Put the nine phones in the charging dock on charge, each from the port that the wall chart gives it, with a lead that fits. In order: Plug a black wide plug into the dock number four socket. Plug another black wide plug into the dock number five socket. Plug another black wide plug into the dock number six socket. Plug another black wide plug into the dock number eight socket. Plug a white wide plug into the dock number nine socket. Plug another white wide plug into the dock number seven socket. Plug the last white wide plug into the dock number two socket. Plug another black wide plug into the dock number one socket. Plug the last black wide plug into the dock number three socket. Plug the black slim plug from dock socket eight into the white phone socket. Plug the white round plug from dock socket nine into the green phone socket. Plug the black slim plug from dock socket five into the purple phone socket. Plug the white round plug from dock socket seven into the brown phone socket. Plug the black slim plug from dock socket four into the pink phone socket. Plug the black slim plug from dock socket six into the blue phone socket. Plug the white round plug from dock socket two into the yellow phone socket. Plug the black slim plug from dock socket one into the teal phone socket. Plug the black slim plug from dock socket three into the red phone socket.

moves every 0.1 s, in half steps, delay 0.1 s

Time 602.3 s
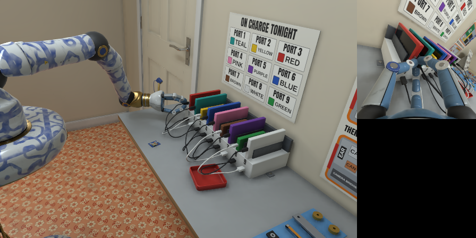C528 R511621513600501491491499400004t500496645i510505645m488506645e433554475

Rt500505498i482494490m518494490
R506498502t500506497i480493488m519493488
Rm520493488
R508500502
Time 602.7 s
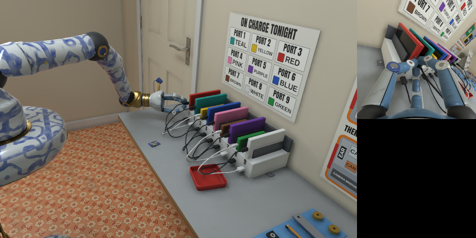C528 R512621513600501491491499400003t500496645i510505645m488506645e433554475

R510500503
hold
R510498503
R512498503
